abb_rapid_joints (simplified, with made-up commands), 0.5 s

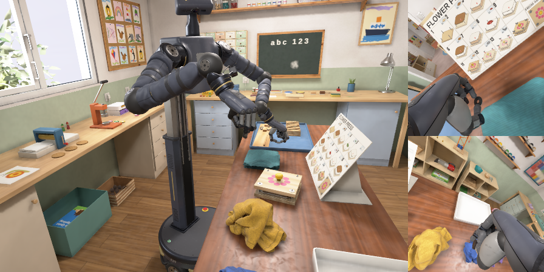R joints 37 59 -17 94 57 -78 12, 577 -446 375, 0 -1 -100, 100 0 0, 0, tips 21 44 80, 17 48 125, 6 43 74, -10 40 66, -22 39 60. L joints 45 46 -91 111 9 -78 105, 445 207 99, 0 1 -100, -92 -38 0, 7, tips 18 -31 107, 18 -61 108, 7 -44 64, -10 -42 58, -22 -41 52. Torso joints 874. Base. Camera 910 -1080 629, -57 75 -34, 80 59 -5
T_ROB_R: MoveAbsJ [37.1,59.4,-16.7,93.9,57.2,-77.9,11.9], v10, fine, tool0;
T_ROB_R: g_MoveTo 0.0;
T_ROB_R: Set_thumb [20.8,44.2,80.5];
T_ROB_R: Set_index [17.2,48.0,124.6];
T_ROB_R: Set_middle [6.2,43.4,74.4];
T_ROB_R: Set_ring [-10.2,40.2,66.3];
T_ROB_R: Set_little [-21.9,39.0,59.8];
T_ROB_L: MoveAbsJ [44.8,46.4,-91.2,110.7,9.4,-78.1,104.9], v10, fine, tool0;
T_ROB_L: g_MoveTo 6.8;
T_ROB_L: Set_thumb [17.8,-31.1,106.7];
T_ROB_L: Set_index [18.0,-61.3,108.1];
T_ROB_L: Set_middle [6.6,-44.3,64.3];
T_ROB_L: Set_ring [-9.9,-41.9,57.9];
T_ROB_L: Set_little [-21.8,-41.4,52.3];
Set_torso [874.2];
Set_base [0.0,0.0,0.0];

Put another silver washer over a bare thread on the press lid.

T_ROB_R: MoveAbsJ [37.2,59.4,-16.7,93.8,57.3,-78.0,11.8], v10, fine, tool0;
T_ROB_R: Set_thumb [20.7,44.1,80.4];
T_ROB_R: Set_index [16.9,47.8,124.7];
T_ROB_R: Set_middle [6.1,43.8,74.0];
T_ROB_R: Set_ring [-10.4,39.6,67.0];
T_ROB_R: Set_little [-21.8,39.0,59.7];
T_ROB_L: MoveAbsJ [53.8,33.0,-91.8,96.5,17.9,-65.0,84.5], v300, fine, tool0;
T_ROB_L: g_MoveTo 0.0;
T_ROB_L: Set_thumb [18.4,-34.6,104.7];
T_ROB_L: Set_index [18.9,-56.9,105.4];
T_ROB_L: Set_middle [6.6,-44.4,64.3];
T_ROB_L: Set_ring [-10.0,-41.4,58.5];
T_ROB_L: Set_little [-21.2,-40.6,52.8];
Set_torso [873.1];
Set_base [-0.1,0.0,0.0];
